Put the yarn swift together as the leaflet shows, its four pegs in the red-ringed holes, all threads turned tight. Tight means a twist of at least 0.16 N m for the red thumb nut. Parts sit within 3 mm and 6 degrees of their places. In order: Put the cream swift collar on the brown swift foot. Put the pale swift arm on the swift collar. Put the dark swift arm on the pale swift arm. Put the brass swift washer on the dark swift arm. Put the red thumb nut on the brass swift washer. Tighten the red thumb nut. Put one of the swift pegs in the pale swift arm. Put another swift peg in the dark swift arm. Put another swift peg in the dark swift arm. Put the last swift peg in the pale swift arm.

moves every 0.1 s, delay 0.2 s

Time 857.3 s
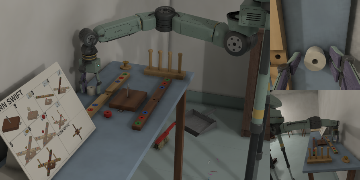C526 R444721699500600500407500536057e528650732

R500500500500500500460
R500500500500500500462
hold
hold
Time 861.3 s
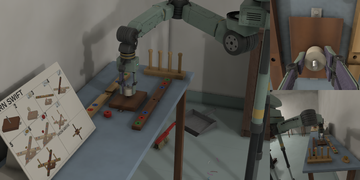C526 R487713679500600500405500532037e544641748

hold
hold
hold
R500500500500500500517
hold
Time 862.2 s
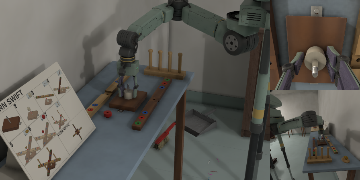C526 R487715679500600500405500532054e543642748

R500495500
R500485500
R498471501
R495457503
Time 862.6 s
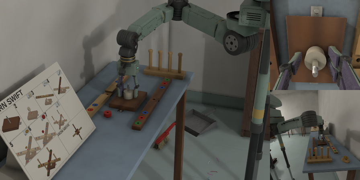C526 R487714679500600500405500532054e544640748

R488453507
R477457513500501500500
R466471519
R459492523500501500500
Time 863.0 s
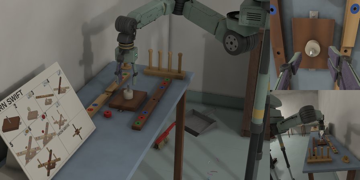C526 R483696681500600500405500533054e545632746

R461515522500501500500
R469534517501501500500
R480545511501501500500
R489548506
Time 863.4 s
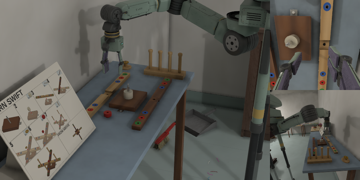C526 R469693689500600499406501534054e541634743

R495540503
R498528501
R500515500
R500507500
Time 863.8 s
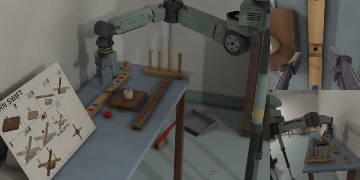C526 R463713692501600500406501535054e537645742

hold
R500500500
hold
R500503500
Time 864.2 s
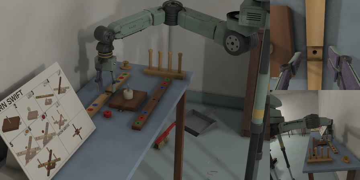C526 R463716692500600500406500535054e537646743

R500510500
R500514499
R500513499
R500508500
hold
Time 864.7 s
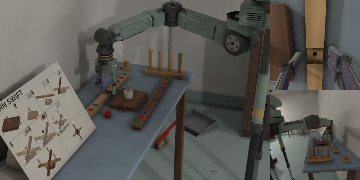C526 R463720692500600500406500535054e537648742

R500501500
hold
hold
R500500500500501500460
R500500500500501500460
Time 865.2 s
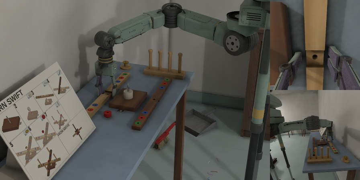C526 R463722692500600500406500535054e537649743

R500500500500500500460
R500499500500500500460
R500499500500500500460
hold
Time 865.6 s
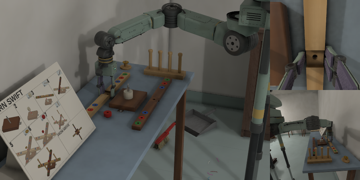C526 R463722692500600500406500535036e537649743

hold
hold
R500495500
R500486500
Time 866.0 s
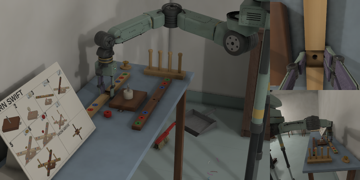C526 R463722692500600500407500535035e537648743

R502472499500499500500
R504458498500498500500
R508450495500496500500
R515452492500495500500
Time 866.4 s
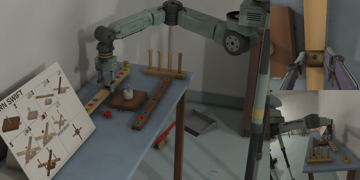C526 R463710692500600500406500534035e538643743

R525462486500494500500
R536476480500492500500
R540490478500491499500
R540499478500491499500
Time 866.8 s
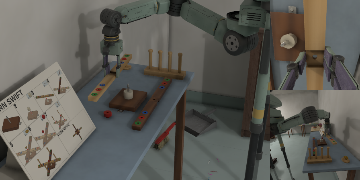C526 R474694686499600500403499525035e543634745

R530507483500493499500
R517511491
R507510496499499499500
R502504499
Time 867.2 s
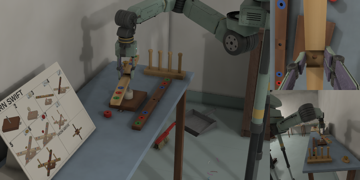C526 R486695679500600501401499516035e545632747

hold
hold
hold
R499503500
R499506500
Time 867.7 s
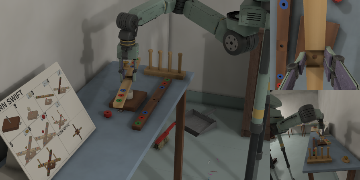C526 R487697679500600500401500515035e546634748

R500508500
R500509500
R500511500
R500513500
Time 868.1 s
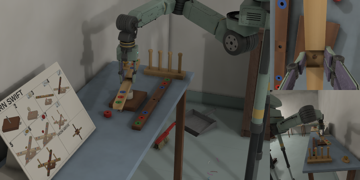C526 R487700679500600500401500515035e545635748

R500515500
R499515500
R499510500
R499505500
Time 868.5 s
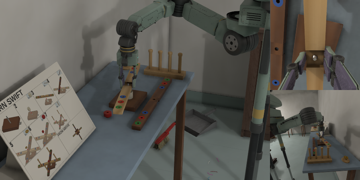C526 R487706679500600500401500515036e544638748

R499503500
hold
hold
R499500500500500501516
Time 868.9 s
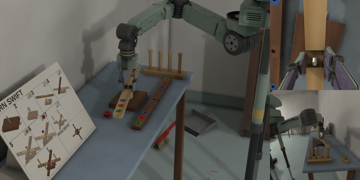C526 R487709679500600500401500515035e544639748

hold
hold
hold
hold
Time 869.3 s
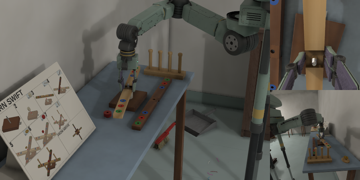C526 R486709679500600500401500515046e544639748

hold
R500499500
R500492500
R502482501500500499504
R510472503500501499500
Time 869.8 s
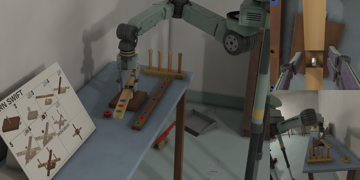C526 R486708679500600500401500515052e544639748

R520466505500503500500
R533472508500505500500
R542484510500507500500
R546498511500507500500
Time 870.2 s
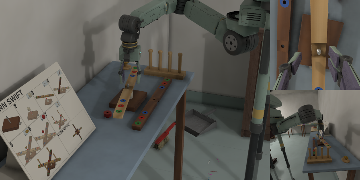C526 R492696680500600500402500518056e551631751

R545510511500507499500
R538525509500506499500
R530536507500505499500
R518540504500503499500e505519509
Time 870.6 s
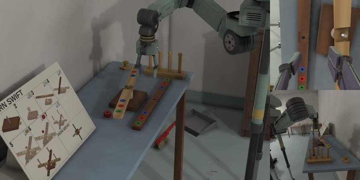C526 R509695684499600500404499527056e562629758

R509537502500502499500
R504528500
R501517500
R500507500
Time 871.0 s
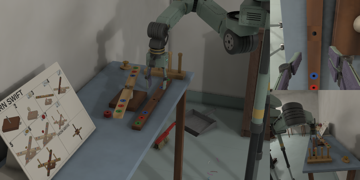C526 R518713686500600500405500532056e565637762

hold
R500500500
hold
R500501500
R500506500
R500512500
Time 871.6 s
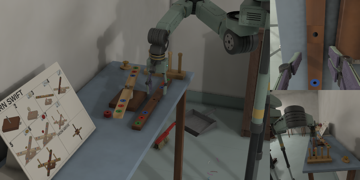C526 R518716686500600500405500532056e564638762

R500514500
R500511500
R500506500
hold
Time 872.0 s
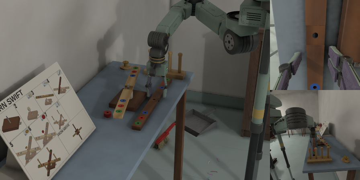C526 R518720686500600500405500532056e563641762

hold
hold
R500500500500500500460
R500500500500500500460
R500500500500500500460
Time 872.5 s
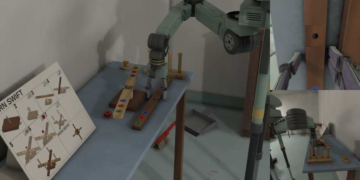C526 R518721686500600500405500532056e563641762

R500500500500500500460
R500500500500500500460
hold
hold
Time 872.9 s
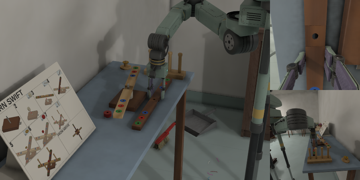C526 R518721686500600500405500532036e563641762

hold
R500495500
R500486500
R499472500500502501500
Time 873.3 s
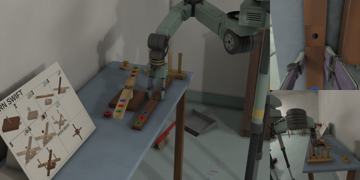C526 R518721686500600500405500532035e563641762

R498459499500503500500
R495451499500505500500
R491450498499507500500
R485461496499511500500
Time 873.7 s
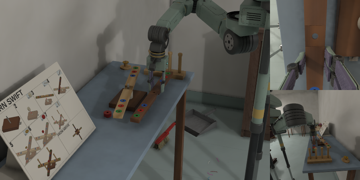C526 R518710686500600500406500535035e565635761

R477477494500515500500
R474490493500517500500e481498488
R478497494500517500500e481511493
R482500495500518500500e484511495
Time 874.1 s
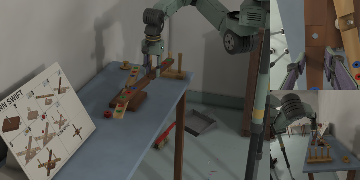C526 R512694684500600500413500550035e564627758

R487500497500518501500e490503495
R491500498500518501500
R493500498499518501500
R494501498499517500500
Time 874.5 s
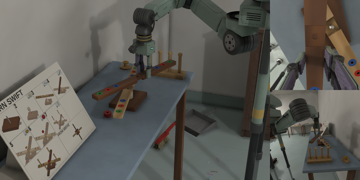C526 R503693682500600501432500573035e557629754

R495501499500517500500
R496500499500518501500e498499498
R497500499500517501500e496510501
R497501499499517500500
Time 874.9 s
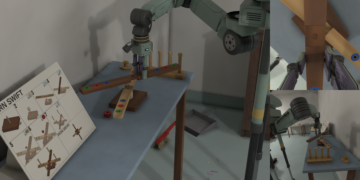C526 R501694682500600500454500589035e555628753

R497502499499517500500
R498501499500518500500e499497498
R498501499500518500500
R498502500500517501500
